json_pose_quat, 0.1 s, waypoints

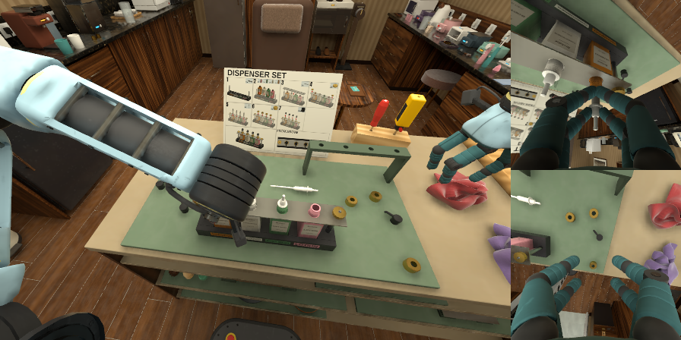R 442 -351 257, 0 0 -100, 19 -98 0, 43, tips 19 -30 131, 19 30 131, -19 30 131, -19 -30 131. L 366 118 191, 47 28 -84, -51 86 0, 0, tips 19 5 130, 19 -5 130, -19 -11 133, -19 11 132. Base. Camera 131 9 548, 66 9 -74, 13 -99 0
{"right": {"position": [0.442, -0.351, 0.257], "rotation": [0.000, 0.995, 0.096, 0.002], "gripper": 0.043, "thumb": [0.019, -0.030, 0.131], "index": [0.019, 0.030, 0.131], "middle": [-0.019, 0.030, 0.131], "ring": [-0.019, -0.030, 0.131]}, "left": {"position": [0.366, 0.118, 0.191], "rotation": [0.277, -0.252, 0.924, 0.077], "gripper": 0.000, "thumb": [0.019, 0.005, 0.130], "index": [0.019, -0.005, 0.130], "middle": [-0.019, -0.011, 0.133], "ring": [-0.019, 0.011, 0.132]}, "base": [0.000, 0.000, 0.000]}

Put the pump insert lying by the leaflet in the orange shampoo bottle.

{"right": {"gripper": 0.044}, "left": {"position": [0.366, 0.117, 0.185], "rotation": [0.278, -0.251, 0.924, 0.079], "thumb": [0.019, -0.010, 0.121], "index": [0.019, 0.019, 0.115], "middle": [-0.019, 0.019, 0.115], "ring": [-0.019, -0.020, 0.114]}, "base": [0.000, 0.000, 0.001]}
